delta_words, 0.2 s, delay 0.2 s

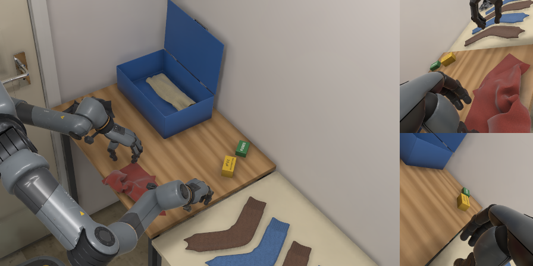R 73 1347 1049, 9 99 11, 59 -14 80, 30, tips 16 24 123, 26 70 124, 6 70 124, -15 71 121. L -161 1354 1232, -1 100 -1, -100 -1 -4, 45, tips 17 -16 124, 26 -77 124, 6 -78 124, -15 -77 121. Base. Camera 2242, 5 70 71, 100 -7 0

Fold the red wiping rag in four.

R right 0 open 1t500499501i500500500m500501500r500500500 L right 10 up 1 away 39 cw 5 close 1t500500500i500500500m500500500r500500500 B500500500
